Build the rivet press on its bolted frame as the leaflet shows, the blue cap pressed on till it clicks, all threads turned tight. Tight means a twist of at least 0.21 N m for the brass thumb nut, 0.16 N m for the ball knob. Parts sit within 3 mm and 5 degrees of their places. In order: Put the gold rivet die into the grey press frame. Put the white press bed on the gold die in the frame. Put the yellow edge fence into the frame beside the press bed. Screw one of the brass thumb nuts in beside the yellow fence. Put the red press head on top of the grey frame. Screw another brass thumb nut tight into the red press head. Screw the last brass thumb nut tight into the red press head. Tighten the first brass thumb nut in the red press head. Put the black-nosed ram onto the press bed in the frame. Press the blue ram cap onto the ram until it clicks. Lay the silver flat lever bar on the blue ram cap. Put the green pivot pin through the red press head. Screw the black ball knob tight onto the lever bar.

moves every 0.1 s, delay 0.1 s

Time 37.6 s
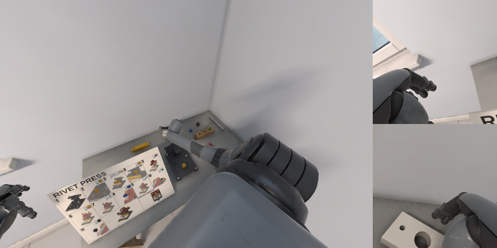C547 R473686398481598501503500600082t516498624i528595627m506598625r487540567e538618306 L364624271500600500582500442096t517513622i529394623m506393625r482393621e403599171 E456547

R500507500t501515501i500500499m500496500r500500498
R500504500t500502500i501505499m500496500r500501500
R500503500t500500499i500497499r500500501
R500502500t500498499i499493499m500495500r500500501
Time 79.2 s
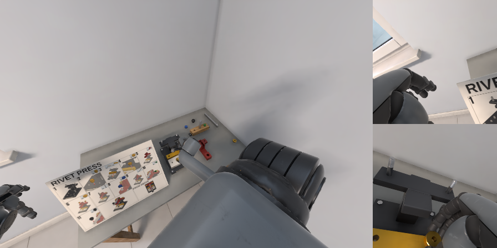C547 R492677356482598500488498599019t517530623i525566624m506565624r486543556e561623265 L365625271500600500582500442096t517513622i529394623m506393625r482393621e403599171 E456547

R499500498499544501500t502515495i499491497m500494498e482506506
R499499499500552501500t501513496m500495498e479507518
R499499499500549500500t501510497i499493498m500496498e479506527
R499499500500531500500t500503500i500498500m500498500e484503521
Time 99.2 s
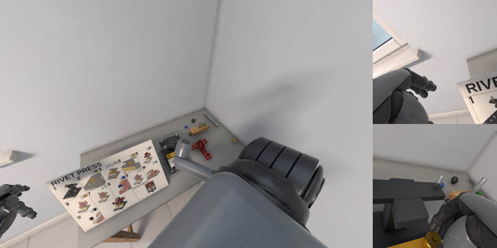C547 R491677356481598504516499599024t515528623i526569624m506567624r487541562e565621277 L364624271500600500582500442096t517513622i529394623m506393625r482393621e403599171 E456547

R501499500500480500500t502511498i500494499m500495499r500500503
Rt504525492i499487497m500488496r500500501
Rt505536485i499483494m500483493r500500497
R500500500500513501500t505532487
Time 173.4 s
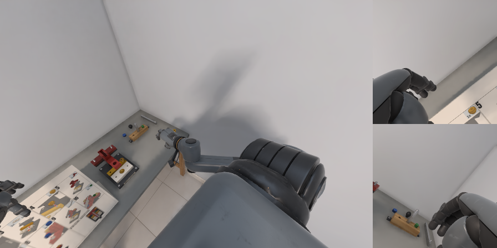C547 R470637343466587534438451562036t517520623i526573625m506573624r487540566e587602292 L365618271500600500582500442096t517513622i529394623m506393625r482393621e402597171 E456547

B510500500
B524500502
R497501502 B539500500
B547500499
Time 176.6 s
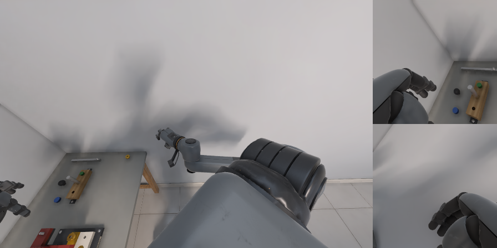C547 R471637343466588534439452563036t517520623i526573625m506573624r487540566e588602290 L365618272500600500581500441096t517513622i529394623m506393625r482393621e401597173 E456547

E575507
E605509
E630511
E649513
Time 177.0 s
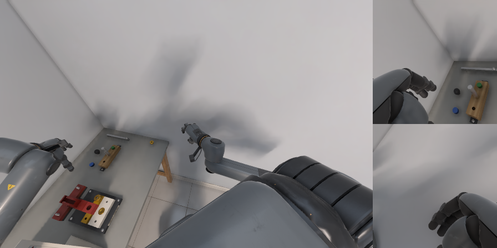C549 R510636347479588544463452579036t517520623i526573625m506573624r487540566e604602259 L387618314500600500558500418096t517513622i529394623m506393625r482393621e389597208 E475548

E660514
E664515
E659514
E646513
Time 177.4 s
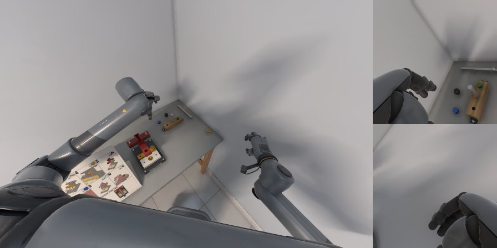C552 R583635315512588547521452585036t517520623i526573625m506573624r487540566e600600187 L467616368500600500493500400096t517513622i529394623m506393625r482393621e401595284 E515552

E626511
E600509
E569506
hold
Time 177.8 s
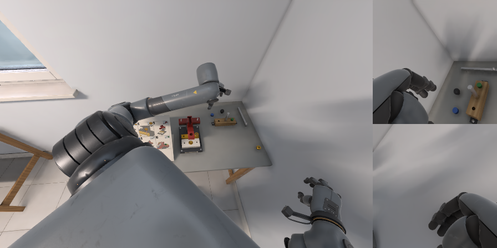C555 R615634262534588534562452562036t517520623i526573625m506573624r487540566e565599143 L542615366500600500443500418096t517513622i529394623m506393625r482393621e443594328 E545555

hold
hold
hold
hold
hold
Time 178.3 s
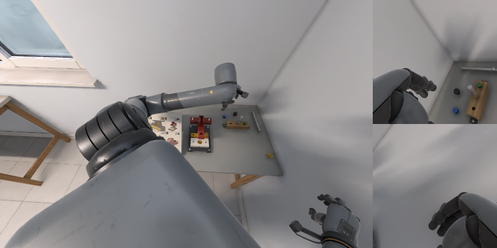C556 R617634251537588531567452557036t517520623i526573625m506573624r487540566e557599138 L555615362500600500436500423096t517513622i529394623m506393625r482393621e452594333 E550555

hold
Le497494504
Le492478513
L501499499e489464519
Le490457520
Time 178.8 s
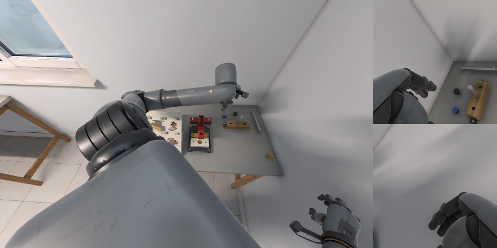C556 R617634251537588531567452556036t517520623i526573625m506573624r487540566e557599138 L555615362500600500436500423096t517513622i529394623m506393625r482393621e451590335 E550555

Le491457517
Le494458514
Le498459512
Le499463509
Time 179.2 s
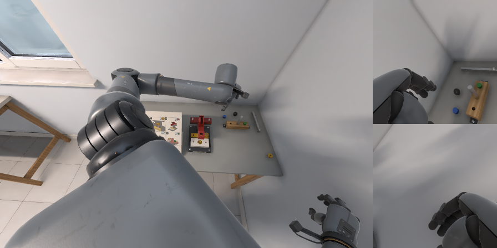C556 R617634251537588531567452556036t517520623i526573625m506573624r487540566e557599138 L555615362500600500436500423096t517513622i529394623m506393625r482393621e447572343 E550555

Le502465507
Le501467505
Le504471504
L501499499e504474503
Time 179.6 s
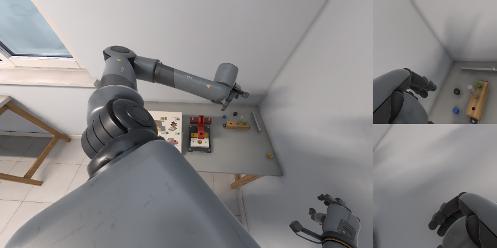C556 R617634251537588531567452556036t517520623i526573625m506573624r487540566e557599137 L554615362500600500436500423096t517513622i529394623m506393625r482393621e448556346 E550555

Le504475502
L500500500e503482501
Le502492500
hold
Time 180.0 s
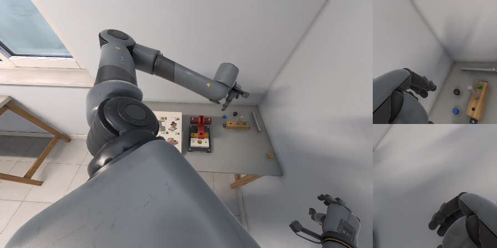C556 R617634251537588531567452556036t517520623i526573625m506573624r487540566e557599138 L554615362500600500436500423096t517513622i529394623m506393625r482393621e449546347 E550555

hold
hold
L494504504500498500500
L488509508500494500500t500498501i500502501m500503500r500503500
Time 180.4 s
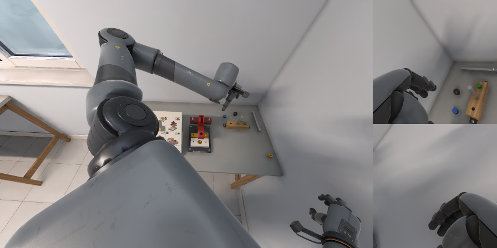C556 R617633251537588531567452557036t517520623i526573625m506573624r487540566e557599137 L554615362500600500436500423096t517513622i529394623m506393625r482393621e449546347 E550555

L481514513501490501500t500492502i499508501m500508500r501508500
L477517516501486501500t500489501i499511501m500512500r501512500
L475518517500483501500t500490501i499511500m500512500r501512500
L475518517500482501500t500488500i499511500m500512500r501512500
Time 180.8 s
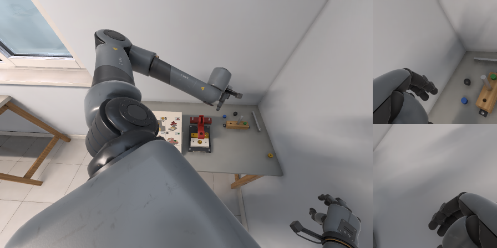C556 R618633251537588531567452557036t517520623i526573625m506573624r487540566e557599137 L546621368499600500451500413084t517504624i528404625m506402625r483403621e447546346 E550555

L477517516501482501500t500488500i499512500m500512500r501512500
L478516515501481502500t500488500i499512500m500512500r501512500
L479515514500481502500t500488500i499512500m500512500r501511500
L480514513500482501500t500496500i500502500m500501500r500505500
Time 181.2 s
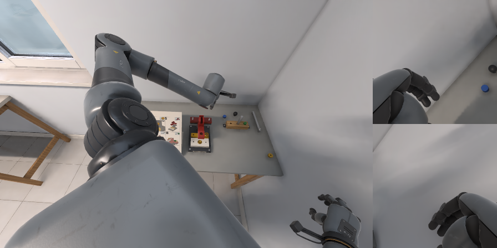C556 R617633251537588531567452557036t517520623i526573625m506573624r487540566e557599137 L535628375497600501477500403056t517490624i527418625m506417625r484417621e445548345 E550555

L481514513500482501500t501485498i499508499m500504499r500504500
L482514512500481502500t500499500i500502500m500503500e507505503
L482514512500481502500t500499500i500502500m500501500
L482513512500482502500t500488498i499508499m500506499
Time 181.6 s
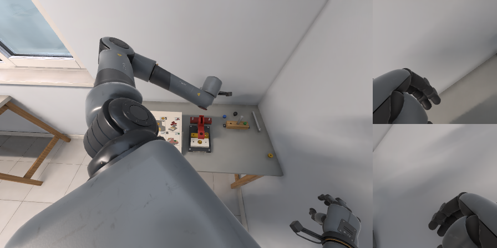C556 R618634251537588531567452556036t517520623i526573625m506573624r487540566e557599137 L527635380495600499505500400041t518481623i526424624m506422624r485423621e446551346 E550555

L481513511499482502500t499501500i500499500m500501500
L482512511500481501500i500499500
L482512509500481501500
L482513508499482502500
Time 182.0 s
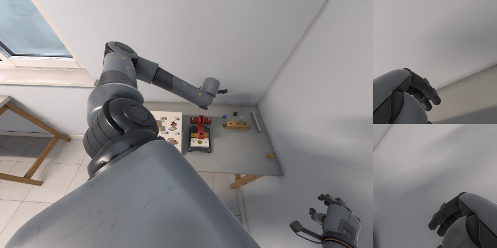C556 R617634251537588531567452557036t517520623i526573625m506573624r487540566e557599137 L519640385494600497533500405040t517481623i526425624m506424624r485423621e448554346 E550555

L482513508499482502500
L481513507499481501500
L480512507500481501500
L481512506500482501500
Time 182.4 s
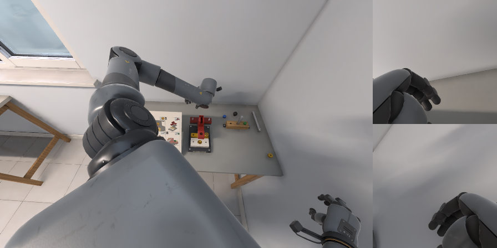C556 R617634251537588531567452557036t517520623i526573625m506573624r487540566e557599137 L510646388493600494558499418043t516483623i526424624m506423624r485423621e450557347 E550555

L481512505499482501500
L480512504498481501500
L480513503499481501500
L480513502499482502500e503503500
